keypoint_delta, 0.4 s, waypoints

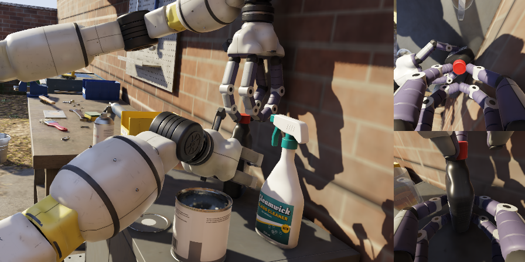R 137 312 1017, 48 40 78, 85 -1 -52, 51, tips 29 -41 233, 29 35 232, -29 38 233, -29 -35 232. L 165 158 1017, 6 100 -6, 74 -1 67, 32, tips 30 29 234, 29 -29 234, -29 -10 228, -29 10 228. Camera 390, 2 21 98, 100 -10 0

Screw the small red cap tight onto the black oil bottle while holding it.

R501500500511500492486501508t500522493i500474492m500471491r500528490 L497500499490501481504500512t499474489i499538484m500517492r500483492
